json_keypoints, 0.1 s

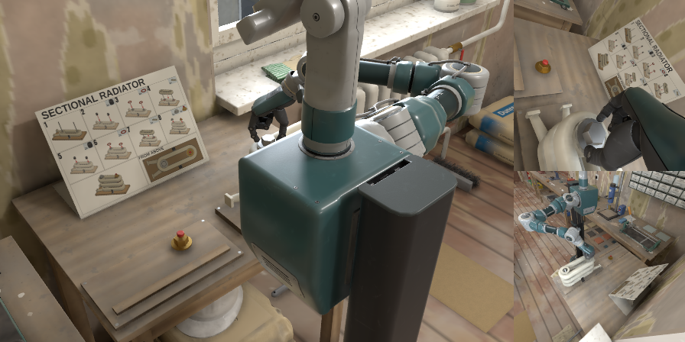R 474 -261 204, 1 0 -100, 73 68 0, 25, tips 15 19 124, 15 74 125, 6 44 74, -10 40 66, -21 39 60. Base. Camera -391 494 941, 62 -52 -59, -65 -76 -1
{"arm": {"points": [473.6, -260.9, 324.3, 457.9, -276.0, 204.2, 490.7, -245.6, 204.4], "thumb": [14.9, 19.0, 124.3], "index": [15.0, 73.7, 125.2], "middle": [6.4, 43.8, 74.3], "ring": [-9.7, 40.1, 65.8], "little": [-21.3, 39.2, 59.9]}, "base": [0.0, 0.0, 0.000]}

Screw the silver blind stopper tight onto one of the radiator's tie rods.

{"arm": {"points": [473.6, -260.8, 324.3, 459.8, -274.1, 204.2, 488.7, -247.4, 204.4], "thumb": [14.9, 23.0, 124.3], "index": [15.0, 68.6, 125.2], "middle": [6.3, 43.8, 74.4], "ring": [-9.8, 40.1, 65.4], "little": [-21.1, 39.3, 60.0]}}
